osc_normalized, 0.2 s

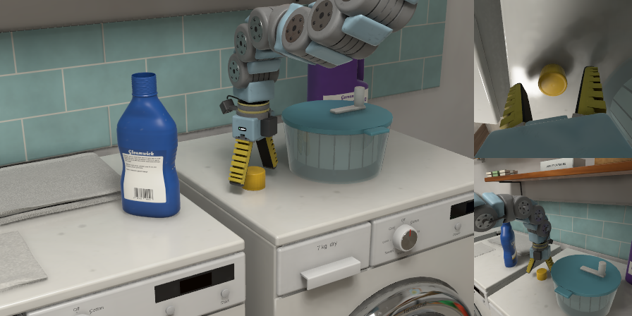R 419 77 23, 0 0 -100, 42 -91 0, 92. Base. Camera -712 782 537, 81 -48 -34, -51 -86 -1

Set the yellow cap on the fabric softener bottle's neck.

[-0.003, -0.002, -0.034, 0.000, 0.000, 0.000, -1.00, 0.000, 0.000, 0.000]
